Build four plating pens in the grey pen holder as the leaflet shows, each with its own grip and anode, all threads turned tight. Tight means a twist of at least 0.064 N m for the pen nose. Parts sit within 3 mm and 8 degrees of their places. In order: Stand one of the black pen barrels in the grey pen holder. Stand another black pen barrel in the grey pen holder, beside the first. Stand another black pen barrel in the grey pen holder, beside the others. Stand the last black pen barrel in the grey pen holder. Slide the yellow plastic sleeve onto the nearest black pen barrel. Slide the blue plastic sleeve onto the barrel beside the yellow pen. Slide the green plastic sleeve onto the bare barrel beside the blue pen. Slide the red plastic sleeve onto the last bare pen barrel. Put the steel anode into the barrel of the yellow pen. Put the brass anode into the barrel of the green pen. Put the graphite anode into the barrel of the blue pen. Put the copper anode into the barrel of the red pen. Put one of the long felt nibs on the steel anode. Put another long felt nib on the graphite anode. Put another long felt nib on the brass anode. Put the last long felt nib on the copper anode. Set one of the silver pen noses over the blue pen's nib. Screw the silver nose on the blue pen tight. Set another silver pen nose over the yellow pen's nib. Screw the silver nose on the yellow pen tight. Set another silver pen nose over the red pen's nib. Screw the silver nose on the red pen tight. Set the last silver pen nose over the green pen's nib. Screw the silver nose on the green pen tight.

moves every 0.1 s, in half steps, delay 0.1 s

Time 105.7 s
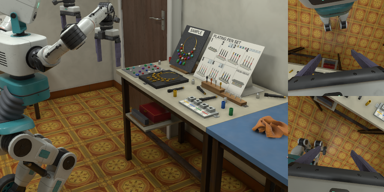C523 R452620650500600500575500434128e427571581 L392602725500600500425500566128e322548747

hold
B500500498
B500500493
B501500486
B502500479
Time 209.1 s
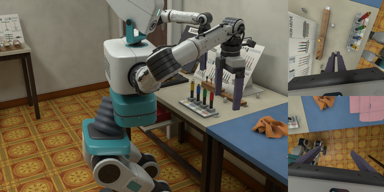C523 R573620525500600500526500403128e514570482 L574638674501600501435501424010e514574719

L433472441500536502500
L440478444500534502500e493480491
L453486450498528502500e498482488
L476492461498520502500
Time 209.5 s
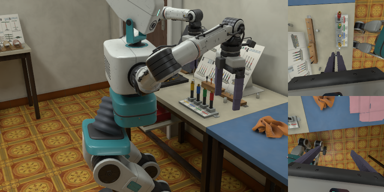C523 R573620525500600500526500403128e514571482 L560632662501600501417501444010e511570719

L494496473498514502500
L502498486
hold
hold
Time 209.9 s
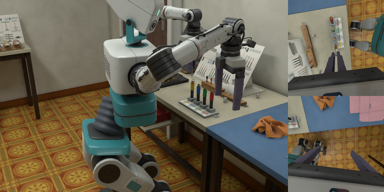C523 R573620525500600500526500403128e514570482 L558631657500600500413500451010e513569716

hold
hold
L505510491502500502500
L508520487505500503500
L507524489505500503500
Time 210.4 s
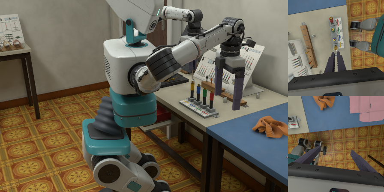C523 R573620525500600500526500403128e514570482 L559633656499600501413499451010e514569715

L502522498
L498514500
hold
hold
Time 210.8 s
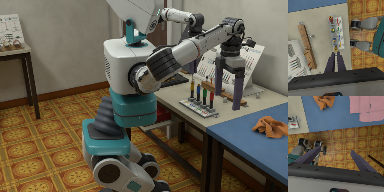C523 R573620525500600500526500403128e514570482 L559636655498600502413499451010e516570714

L500510500
L500522500
L500532500
L500536500
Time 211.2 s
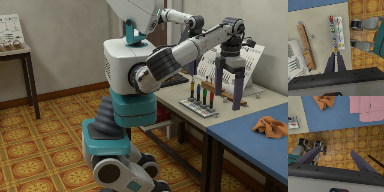C523 R573620525500600500526500403128e514570482 L559639655498600502413499451010e517571714

L500536500
L500530500
L500518500
L500510500500500500512
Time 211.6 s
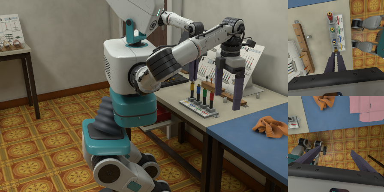C523 R573620525500600500526500403128e514570482 L559647655498600502413499451010e518574715

hold
L500502500
hold
hold
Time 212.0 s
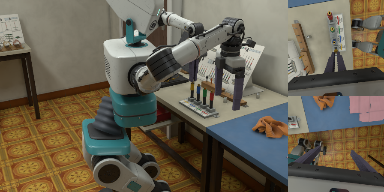C523 R573620525500600500526500403128e514570482 L559647655498600502413499451015e519574715

hold
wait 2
L507480505
L518462512500500500504
L547466530e497492496
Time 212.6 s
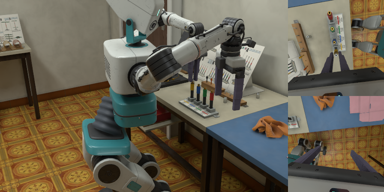C523 R573620525500600500526500403128e514570482 L560646655498600502413499451022e518574715

L571482547500498500507e507502493
L582496553500486500500
L582506553500472498500
L580514549499462496500
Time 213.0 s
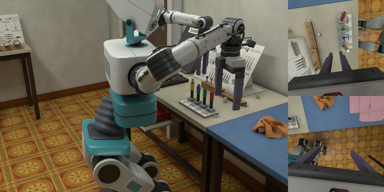C523 R573620525500600500526500403128e514571482 L573641664497600501415498447029e520574714

L575520548499456496500
L573526546499454496500
L571534545501456496500
L564544539501468496500
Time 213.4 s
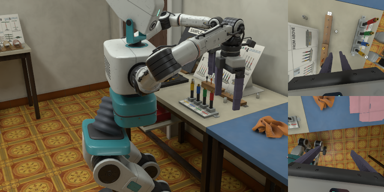C523 R573620525500600500526500403128e514571482 L590645675498600500436499424029e525579711

L553552533500482498500
L538550525500492498500
L524540515
L511520507502500498500
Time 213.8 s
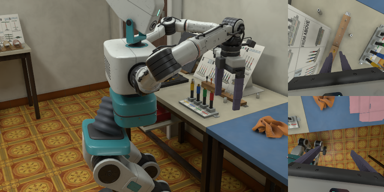C523 R573620525500600500526500403128e514571482 L601655682499600499449499414029e531586707

hold
hold
L500500500
hold
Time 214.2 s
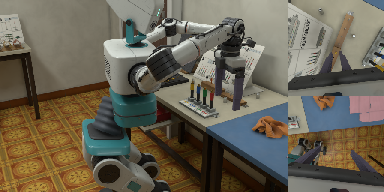C523 R573620525500600500526500403128e514571482 L603657683500600500449500414029e531587707

hold
L500512500500500500492
L500524500
L498528500e500504502
L500522498
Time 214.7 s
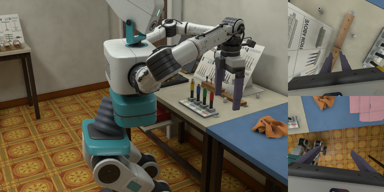C523 R573620525500600500526500403128e514571482 L603661683500600500449500414022e532588707

L500512498
hold
hold
L500500500500500500479
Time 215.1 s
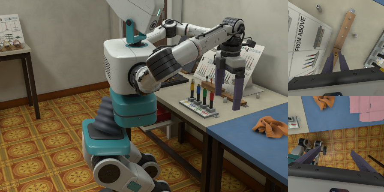C523 R573620525500600500526500403128e514571482 L602663683500600500449500414021e532589707

hold
hold
hold
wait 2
L500476500
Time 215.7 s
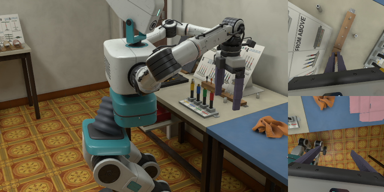C523 R573620525500600500526500403128e514571482 L602663683500600500449500414010e532589707

L500452498
L492430487500508500500
L480422471500518500500
L469424452500528500500
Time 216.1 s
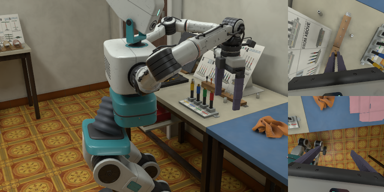C523 R573620525500600500526500403128e514570482 L601652681500600500445500416010e531585707

L461432441500534502500
L456444429500536502500
L451452424500536502500
L449462422500534502500
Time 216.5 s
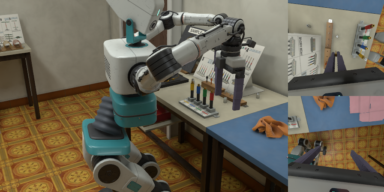C523 R573620525500600500526500403128e514570482 L592638667500600501426501433010e528577705

L448470418498534500500e494474485
L446480417498536500500e497476480
L446486417498536502500
L451492424498532502500
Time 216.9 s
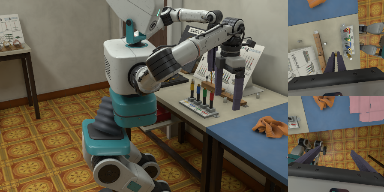C523 R573620525500600500526500403128e514571482 L580632647501600500409501458010e527570700

L456498433500528502500
L466500448500522500500
L477500463498516500500
L489498481
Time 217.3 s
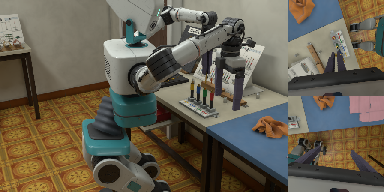C523 R573620525500600500526500403128e514571482 L573631636500600501404501473010e529569697

L497500494
hold
hold
hold
L501510492
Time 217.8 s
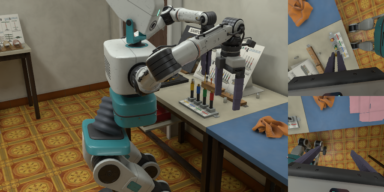C523 R573620525500600500526500403128e514571482 L572631634500600500403500475010e529569696

L502520486
L501524490
L499522496
L500512500
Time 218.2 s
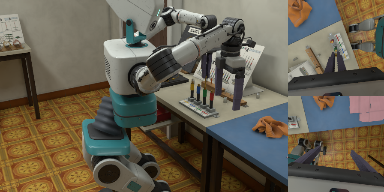C523 R573620525500600500526500403128e514571482 L572635632500600500403500475010e530570695

hold
L500500500
hold
L500502500
L500510500
L500522500
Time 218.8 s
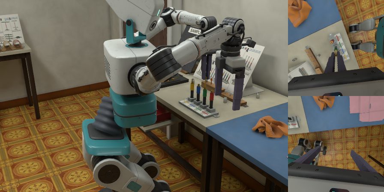C523 R573620525500600500526500403128e514571482 L572637632500600500403500475010e531571695

L500532500
L500536500
L500534500
L500528500e502504500
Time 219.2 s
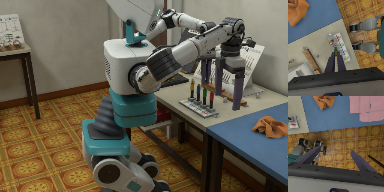C523 R573620525500600500526500403128e514571482 L572644632500600500403500475010e532573696

L500520500
L500510500500500500512
hold
hold
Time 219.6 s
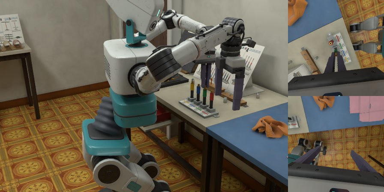C523 R573620525500600500526500403128e514571482 L572647632500600500403500475010e532574696

hold
hold
hold
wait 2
L503482506
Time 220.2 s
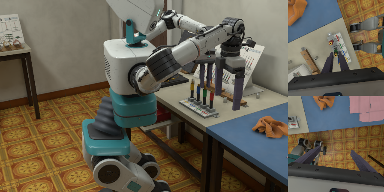C523 R573620525500600500526500403128e514571482 L572647632500600500403500475022e532574696

L504466518500500500503
L511470547
L517482576500500500505
L519490594
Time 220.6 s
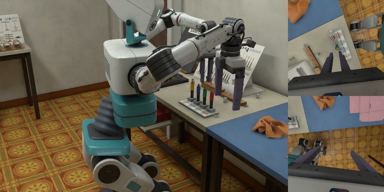C523 R573620525500600500526500403128e514571482 L573642639500600500403500475027e530573699

L520496596500496500500
L521500592500482500500
L519504590502468500500
L518506586502460500500e472502532
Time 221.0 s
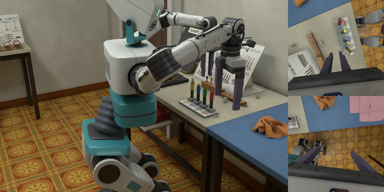C523 R573620525500600500526500403128e514571482 L578641660500600499406500466027e524576711

L518508582502456500503
L517510580500456500500
L517512580500456500500
L517516578502454500500
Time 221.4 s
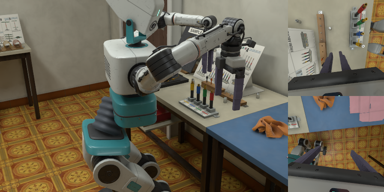C523 R573620525500600500526500403128e514571482 L582643681500600499425499434030e517579719

L517520578502456500500
L517526580500462500500
L517532580500470500500
L517536574502482500500
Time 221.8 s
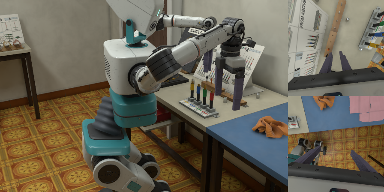C523 R573620525500600500526500403128e514571482 L585648696500600499445499417030e515582722

L515540563e499516508
L510536543
L506530527
L504518514
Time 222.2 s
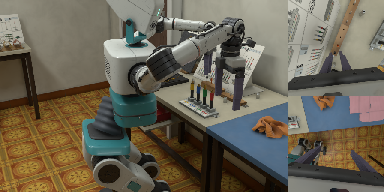C523 R573620525500600500526500403128e514571482 L588657708499600500449500414030e515586724

L501506504
hold
hold
hold
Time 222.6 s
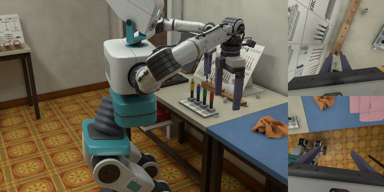C523 R573620525500600500526500403128e514571482 L588658709500600500449500414030e515587725

L500512498500500500492
L498522498
L498526500
L500522500
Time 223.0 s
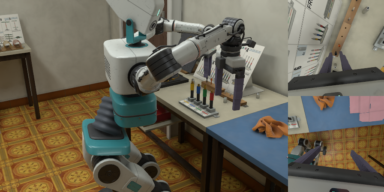C523 R573620525500600500526500403128e514571482 L587661709500600500449500414023e515588725

L500514500
hold
hold
L500500500500500500478
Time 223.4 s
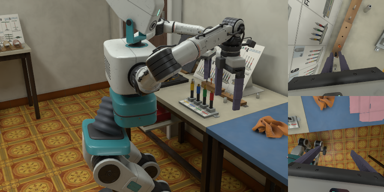C523 R573620525500600500526500403128e514571482 L588663709500600500449500414022e515589725

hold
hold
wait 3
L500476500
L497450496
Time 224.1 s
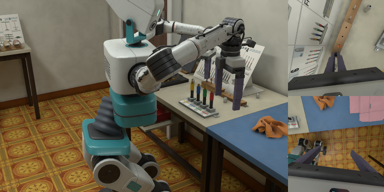C523 R573620525500600500526500403128e514571482 L587663709500600500449500414010e515588725

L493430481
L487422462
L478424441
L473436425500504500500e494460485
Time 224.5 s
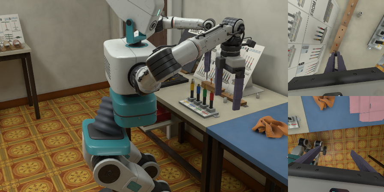C523 R573620525500600500526500403128e514571482 L586649705500600500449500414010e513583724

L470448417500518500500e498464484
L470458419498534502500e502474484
L470468419498546502500
L470474419498552502500
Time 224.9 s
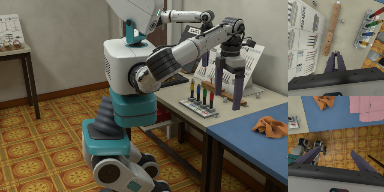C523 R573620525500600500526500403128e514571482 L580637688501600501438501422010e513576721

L470478419500556500500
L470484417500556500500
L470490415498554500500
L470492415498548502500
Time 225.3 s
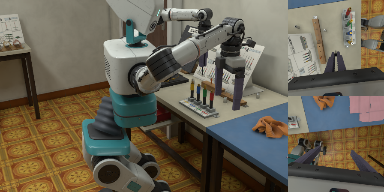C523 R573620525500600500526500403128e514571482 L574632670501600501412501453010e516573717

L470496417498530502500e522482467
L473498423
L477498439
L486500456
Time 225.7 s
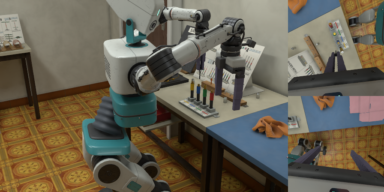C523 R573620525500600500526500403128e514570482 L567631652500600500403500475010e520570710

L492500475
L497500492500500500500
hold
hold
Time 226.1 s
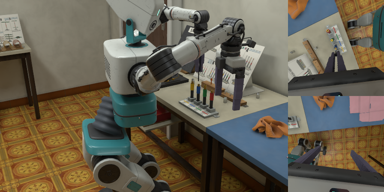C523 R573620525500600500526500403128e514570482 L565631645500600500403500475010e522568707

hold
L501510494
L502518488
L501524490
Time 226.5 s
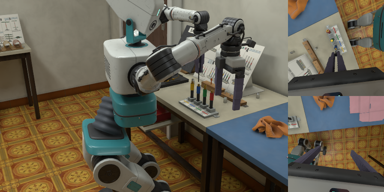C523 R573620525500600500526500403128e514570482 L565633644500600500403500475010e523569706

L501522496
L500512500
hold
L500500500
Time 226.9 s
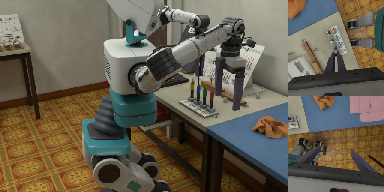C523 R573620525500600500526500403128e514570482 L565636644500600500403500475010e524570706

hold
L500502500
L500510500
L500522500
L500532500
L500538500
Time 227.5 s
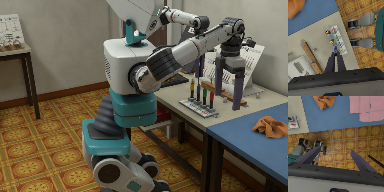C523 R573620525500600500526500403128e514570482 L565638644500600500403500475010e524571706

L500534500
L500528500
L500520500
L500510500500500500512
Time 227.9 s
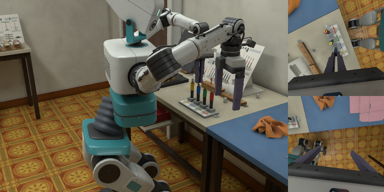C523 R573620525500600500526500403128e514570482 L565646644500600500403500475010e526574707

L500504500
hold
hold
hold
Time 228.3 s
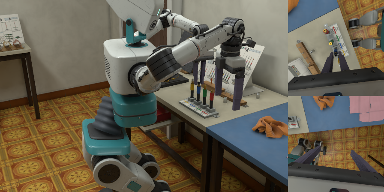C523 R573620525500600500526500403128e514570482 L565647644500600500403500475022e526575707

hold
L503482506500498500500
L508466513500494500503
L517470536500482500500e480486513
L528482557500470500505
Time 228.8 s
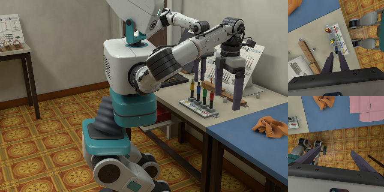C523 R573620525500600500526500403128e514571482 L567642647500600500405500469022e524573708

L534490568500466500500
L534496572500466500504
L535500574500464500500
L536504572500464498500
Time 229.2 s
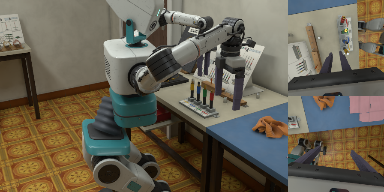C523 R573620525500600500526500403128e514571482 L574641661500600500415499448028e520574713

L536508572502466498500
L534510570502466500500
L534514570500464500500
L534520570500466500500
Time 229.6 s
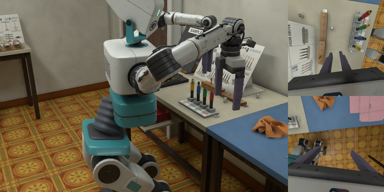C523 R573620525500600500526500403128e514571482 L581643676500600500432500427028e518577717

L536526572502470500500e501512506
L537532574502476500500e503516506
L534540566502486498500e507520505
L528546557
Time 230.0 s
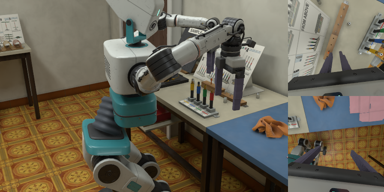C523 R573620525500600500526500403128e514571482 L589649692500600500448499414028e519580718

L520542540
L512534525500500500500
L506518511
L503506504
